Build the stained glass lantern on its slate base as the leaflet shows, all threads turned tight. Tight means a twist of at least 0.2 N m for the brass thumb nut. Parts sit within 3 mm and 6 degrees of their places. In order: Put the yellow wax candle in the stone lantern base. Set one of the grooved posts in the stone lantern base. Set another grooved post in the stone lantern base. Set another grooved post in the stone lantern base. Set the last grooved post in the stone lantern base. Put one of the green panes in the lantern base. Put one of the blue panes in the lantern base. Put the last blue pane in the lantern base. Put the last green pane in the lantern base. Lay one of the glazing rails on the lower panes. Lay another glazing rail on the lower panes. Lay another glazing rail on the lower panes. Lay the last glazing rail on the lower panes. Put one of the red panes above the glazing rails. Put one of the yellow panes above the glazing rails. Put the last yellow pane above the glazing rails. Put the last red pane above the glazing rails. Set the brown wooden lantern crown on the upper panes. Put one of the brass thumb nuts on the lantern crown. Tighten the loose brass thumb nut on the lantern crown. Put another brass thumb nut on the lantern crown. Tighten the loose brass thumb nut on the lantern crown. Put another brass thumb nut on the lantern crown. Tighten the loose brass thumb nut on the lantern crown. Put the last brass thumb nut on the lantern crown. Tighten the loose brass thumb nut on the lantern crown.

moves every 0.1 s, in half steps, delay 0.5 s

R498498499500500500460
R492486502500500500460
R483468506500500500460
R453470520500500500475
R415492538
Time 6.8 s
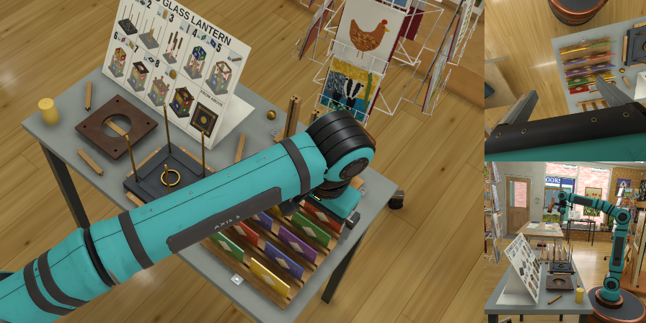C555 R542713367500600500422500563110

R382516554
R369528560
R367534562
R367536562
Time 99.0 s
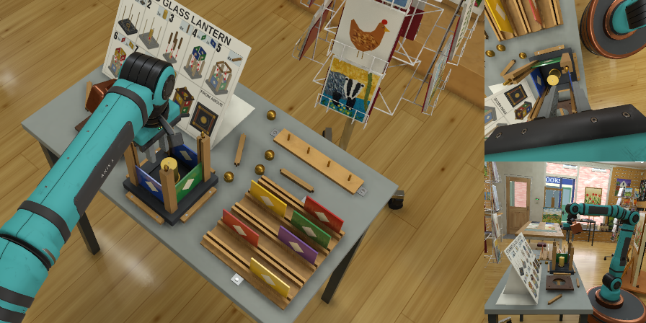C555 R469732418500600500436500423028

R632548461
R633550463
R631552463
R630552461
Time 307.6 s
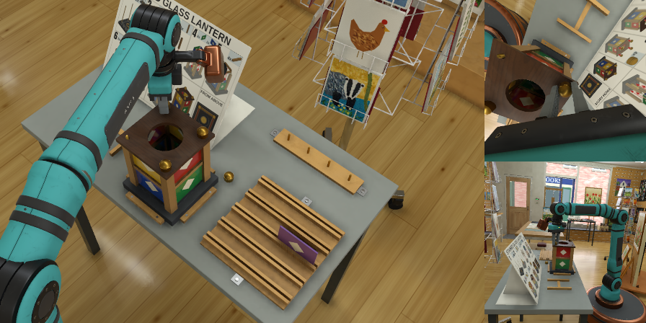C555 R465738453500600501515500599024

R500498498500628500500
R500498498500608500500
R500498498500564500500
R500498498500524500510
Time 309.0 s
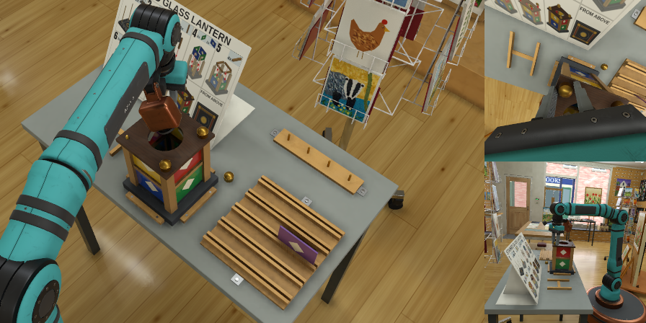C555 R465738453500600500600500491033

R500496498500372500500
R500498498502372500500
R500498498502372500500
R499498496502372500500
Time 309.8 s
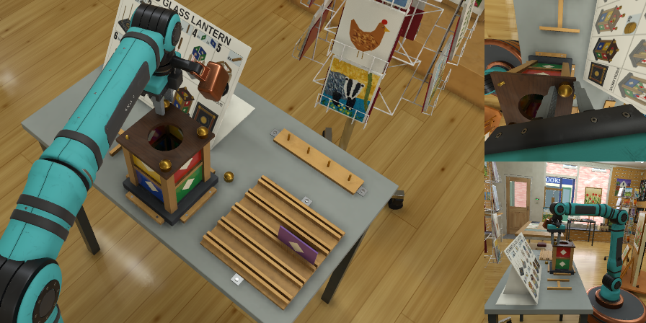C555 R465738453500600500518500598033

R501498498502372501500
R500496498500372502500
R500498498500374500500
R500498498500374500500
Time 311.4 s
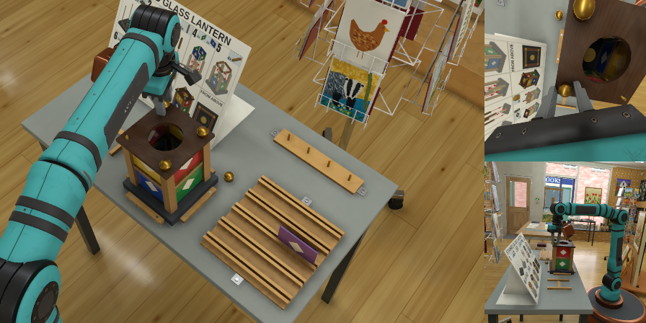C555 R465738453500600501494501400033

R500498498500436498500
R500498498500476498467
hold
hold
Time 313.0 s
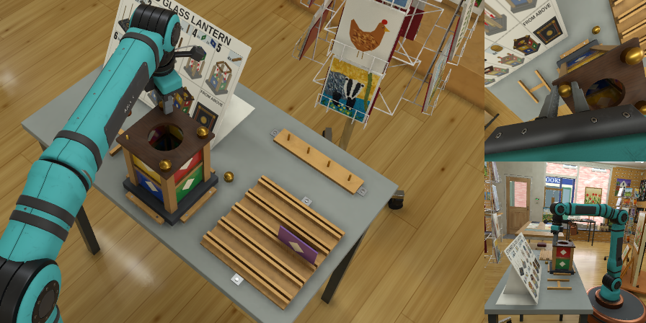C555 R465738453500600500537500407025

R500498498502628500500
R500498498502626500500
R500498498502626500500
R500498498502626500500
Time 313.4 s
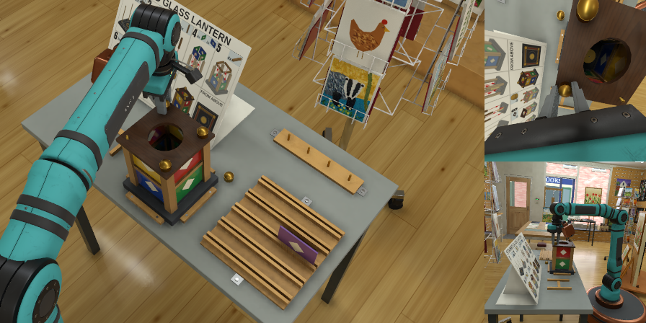C555 R465738453500600499458500409025

R500498498502628500500
R500498498502628500500
R500498498500628500500
R499498496500628500500
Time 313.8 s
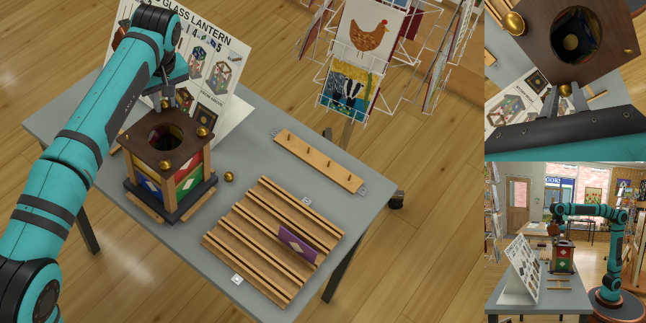C555 R465738453500600499405500468025

R499498496500628500500
R499498496500628498500
R500498498500626500500
R500498498498626500500
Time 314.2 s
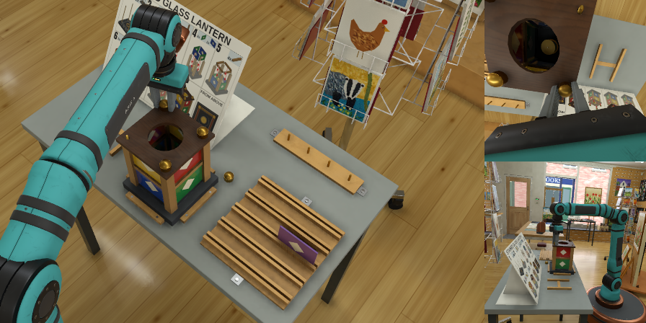C555 R465738453500600500412500548025

R500498498498626500500
R500498498500628500500
R500498498500628500500
R500498498500628500500
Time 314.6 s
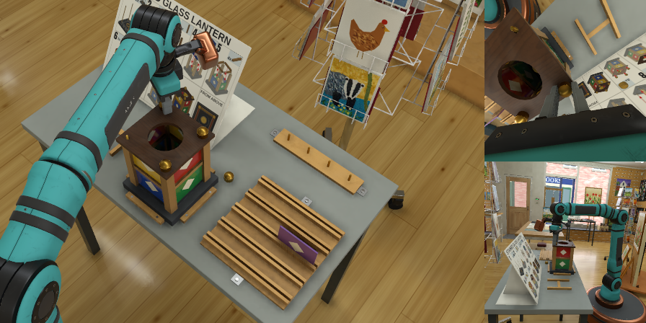C555 R465738453500600501475499597025

R500498498498628500500
R500498498498628500500
R500498498500626500500
R500498498500606500500
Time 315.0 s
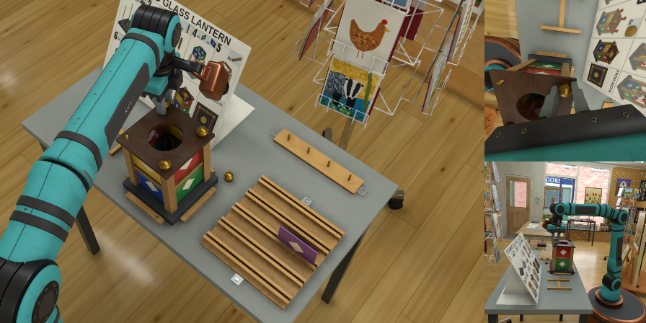C555 R465738453500600501553500585025

R500498498500564502500
R499498496500526502510
R499498496500504500509
hold
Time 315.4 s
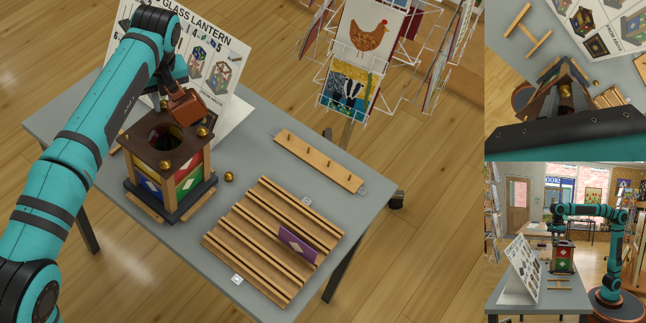C555 R465738453500600500598500520025

hold
hold
hold
R501496498500454502500
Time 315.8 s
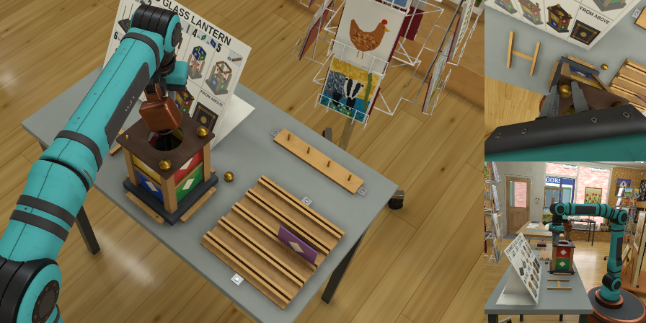C555 R465738453500600500600500491034

R501496498500408502500
R501496498500374500500
R500498498502368500500
R500498498502368500500
R500498498502368500500
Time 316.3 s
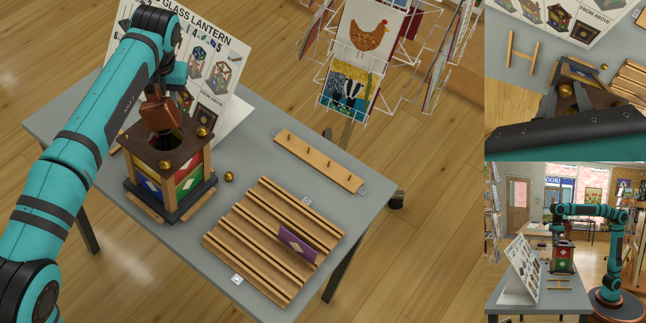C555 R465738453500600500600500498034

R499498496500370500500
R499498496500370500500
R500498498502370500500
R500496498502368500500
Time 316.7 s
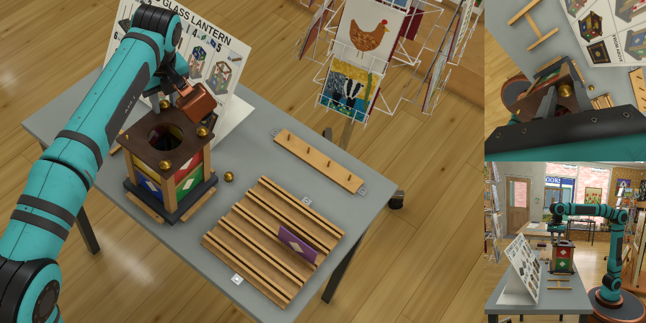C555 R465738453499600500570500572034

R500496498502368500500
R499496496502370500500
R501498498502370500500
R501498496500370500500
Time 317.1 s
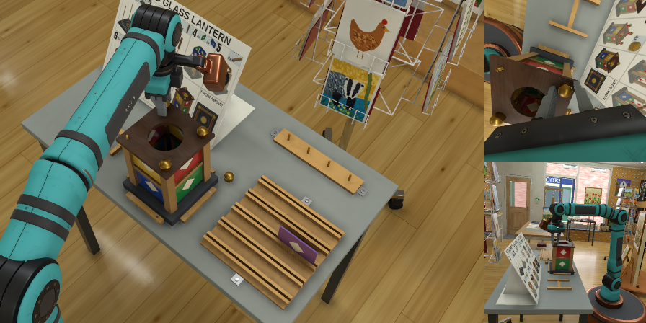C555 R465738453500600499494501600034

R501498498500368500500
R500498498500376500500
R500496498500416502500
R499496496500460502467
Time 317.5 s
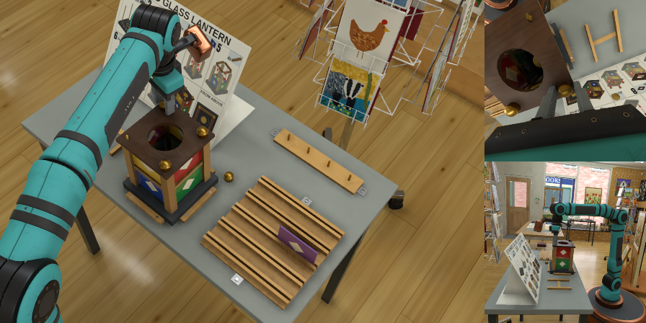C555 R465738453500600500422500562034

hold
hold
hold
hold
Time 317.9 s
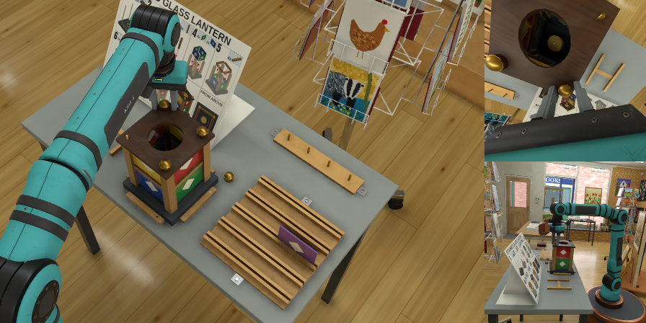C555 R465738453500600500400500491034

hold
R500498498500540500500
R500498498500580500500
R500498498500608500500
R500498498500612500500
R500498498500612500500
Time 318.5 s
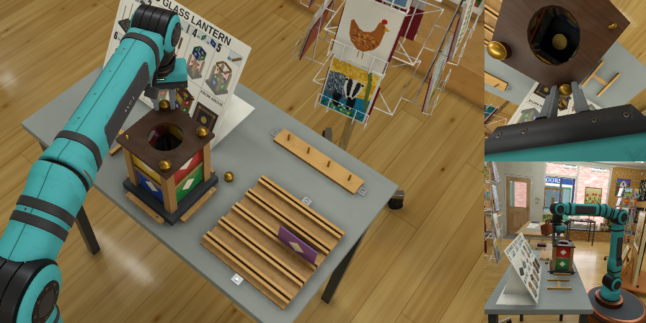C555 R465738453500600500401500487025

R500498498500612500500
R500498498500612500500
R500498498500612500500
R500498498500612500500
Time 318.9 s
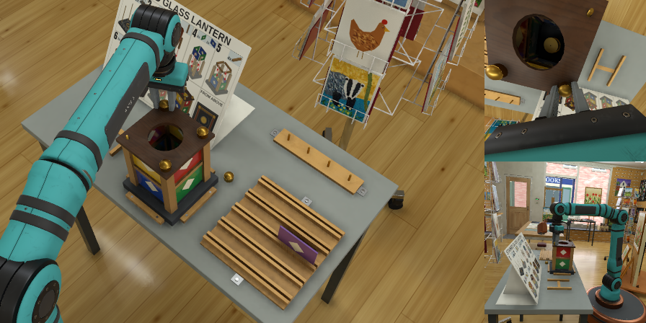C555 R465738453500600500406500535025

R500498498500612500500
R500498498500606500500
R500498498500598500500
R500498498500592500500
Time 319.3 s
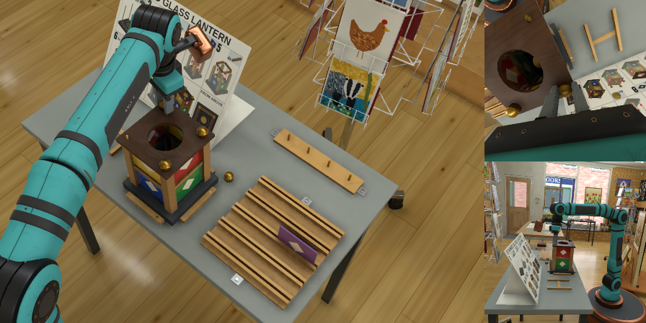C555 R465738453500600500453500588025

R500498498500590500500
R500498498500590500500
R500498498500586500500
R500498498500560500500
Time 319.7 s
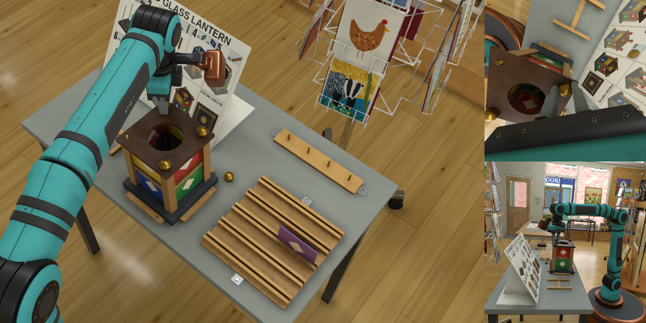C555 R465738453500600500520500598025

hold
hold
hold
R500498498500530500500
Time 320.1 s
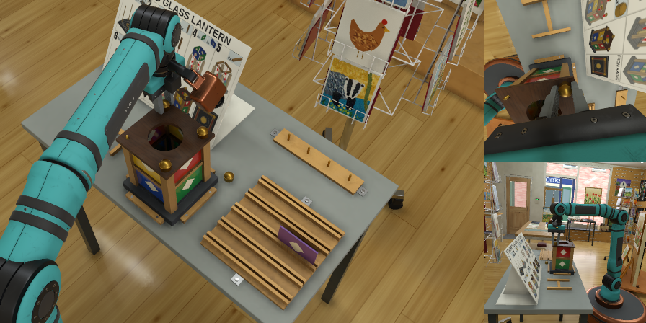C555 R465738453500600500570500571024

R500498498500554500500
R500498498500552500500
hold
hold
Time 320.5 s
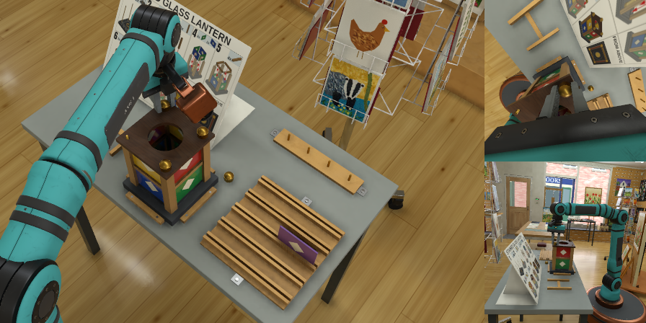C555 R465738453500600500582500557024

hold
R501498496500518500500
R501498496500530500500
R499498496500528500500
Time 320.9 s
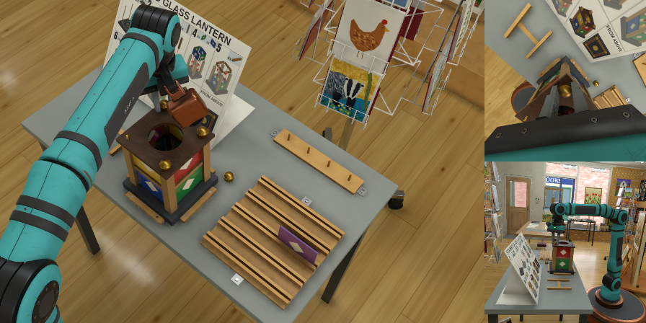C555 R465738453500600500594500534024

R500498498
hold
hold
R500498498500502500510
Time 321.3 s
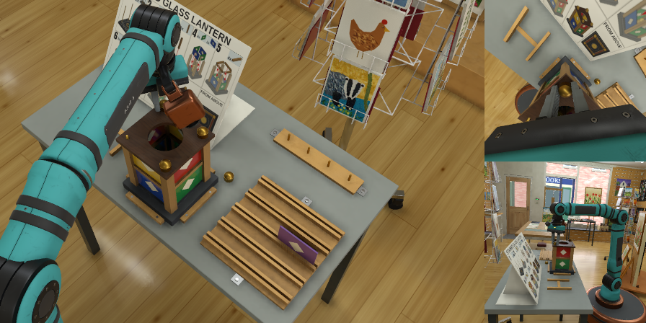C555 R465738453500600500596500529025

R500498498500502500508
hold
hold
hold
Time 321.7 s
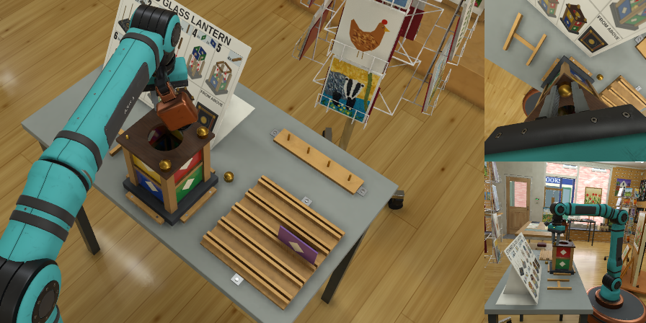C555 R465738453500600500598500520025

hold
R500474498
R501444498
R501404496
R505384488502496501500
R522408455504476501500
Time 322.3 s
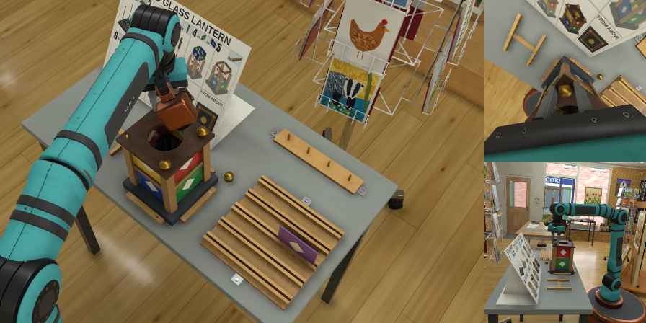C555 R465738453500600500598500520033

R546454419507454502500
R575504395509432504500
R595532402510422506505
R616548436510418506500
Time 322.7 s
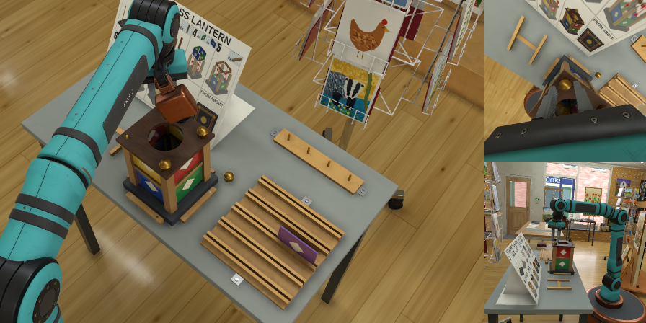C555 R466727453500600500598500520033

R629554472508418506500
R629564503506426507500
R616582518506438507500
R581610519503458503500
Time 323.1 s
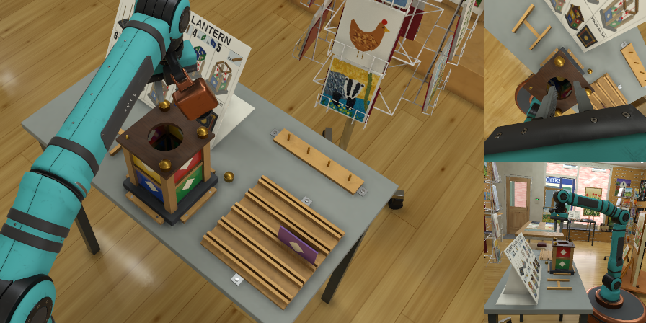C555 R475720439497600504587500549033

R546632511502476501500
R517648504
R504650501
R498644500
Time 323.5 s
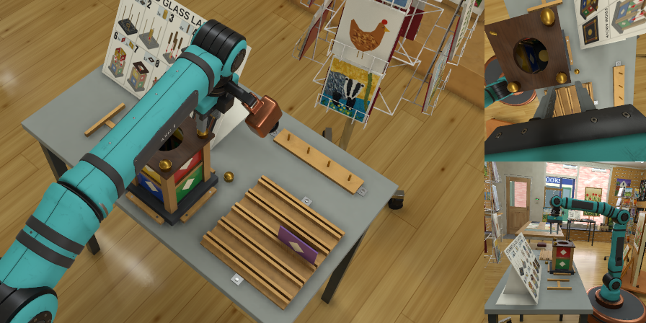C555 R497731435489599506553501585038

R494630501
R492604502
R492578500
R494542500
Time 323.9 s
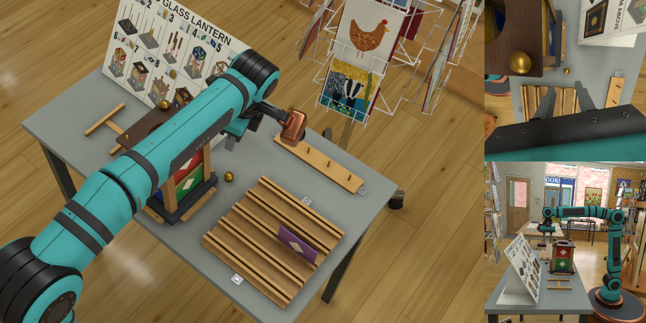C555 R506755437486599506540500592038

hold
hold
R500498498
hold
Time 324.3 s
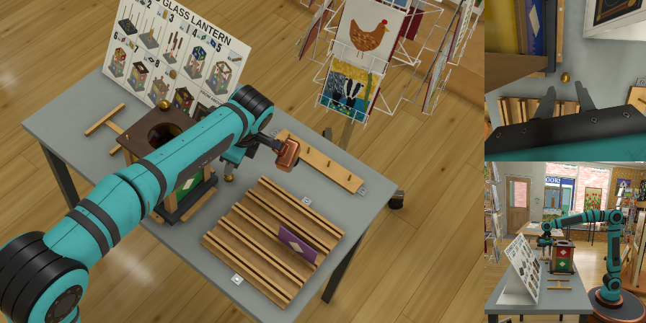C555 R505778438487599505540500592038

R500502498
R496514501
R494530501
R492538502
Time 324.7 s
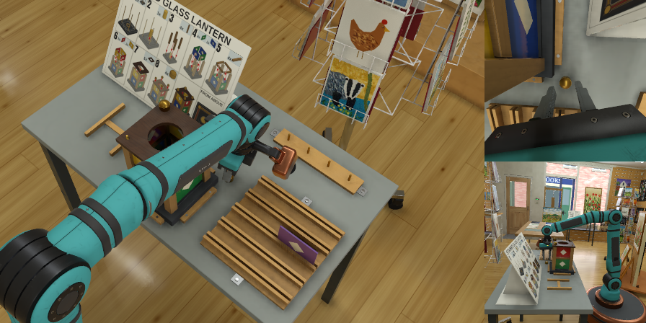C555 R504782438487599506540500592038

R494534501
R496518501
hold
R500500498
R500498498500500500462
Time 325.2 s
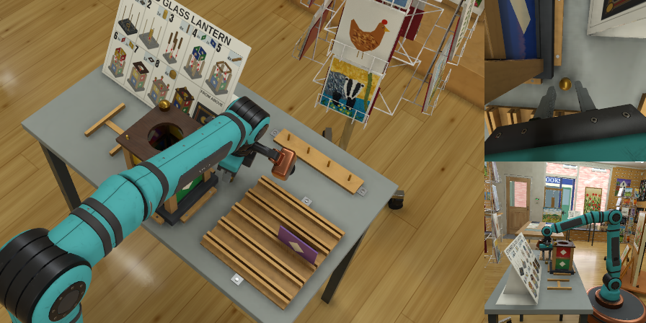C555 R504786438487599506540500592038

hold
hold
hold
hold
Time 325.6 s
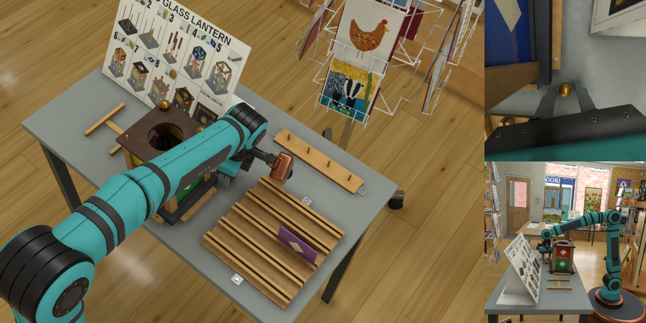C555 R503789438487599506540500592038

hold
R503476497
R505450497
R511414493
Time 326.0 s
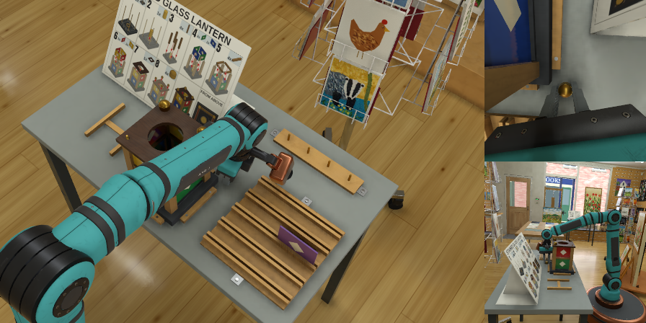C555 R503789438487599506540500592024

R513388493500496500500
R508368492500478500500
R503358495500458500500
R499352496500442500500
R495350495500436500500
R481354488500432500500
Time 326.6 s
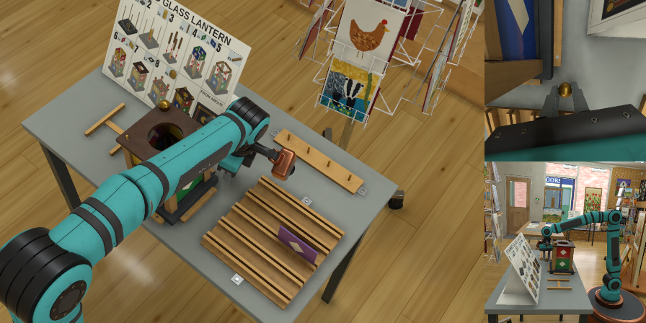C555 R505780438487599506540500592024

R461360477500428500500
R433380461500426500500
R407400449499424502500
R385426442499428502500
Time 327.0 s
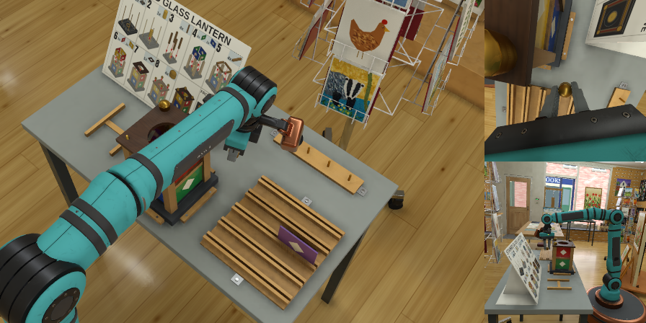C555 R506754437487599502515500599024

R376444440498432500500
R369452452500432500500
R365450470500432502500
R365448497500430502500
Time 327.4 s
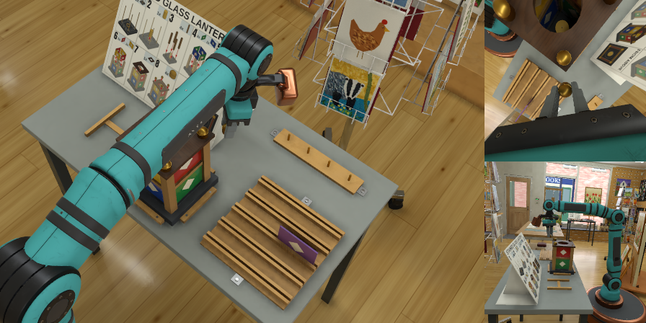C555 R498730432487599496470500595024

R369450520500430502500
R380476540500424502500
R398514546499420502500
R435568535499424502500
